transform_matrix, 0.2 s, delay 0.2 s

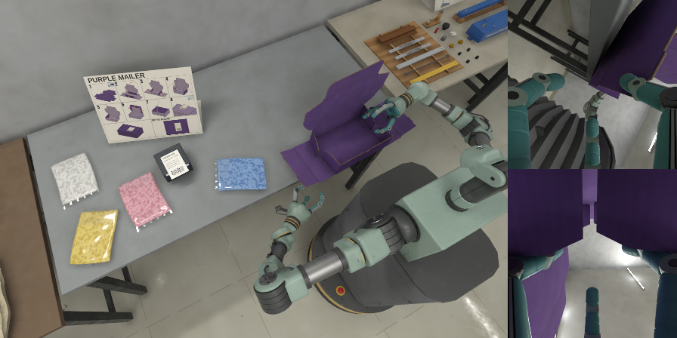R 454 -125 913, -5 98 -17, -86 5 50, 77, tips 0 -47 147, 44 21 147, -38 22 147. L 316 250 821, 49 -84 -22, 78 32 53, 73, tips 0 45 147, 39 -22 146, -39 -22 147. Base. Camera 26 657 1978, 39 -20 -90, -46 -89 0
right matrix: -0.503 -0.863 -0.047 0.454 -0.174 0.048 0.984 -0.125 -0.846 0.503 -0.174 0.913; gripper: 0.077; thumb: 0.000 -0.047 0.147; index: 0.044 0.021 0.147; middle: -0.038 0.022 0.147
left matrix: 0.382 0.784 0.489 0.316 0.431 0.317 -0.845 0.250 -0.817 0.533 -0.217 0.821; gripper: 0.073; thumb: 0.000 0.045 0.147; index: 0.039 -0.022 0.146; middle: -0.039 -0.022 0.147
base: 0.000 0.000 0.000

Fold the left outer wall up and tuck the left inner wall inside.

right matrix: -0.495 -0.868 -0.043 0.453 -0.145 0.034 0.989 -0.119 -0.856 0.496 -0.143 0.907; gripper: 0.079; thumb: 0.000 -0.046 0.147; index: 0.050 0.014 0.145; middle: -0.039 0.022 0.147
left matrix: 0.309 0.765 0.566 0.283 0.396 0.437 -0.808 0.260 -0.865 0.473 -0.167 0.827; thumb: 0.000 0.044 0.147; index: 0.039 -0.022 0.147; middle: -0.038 -0.023 0.147
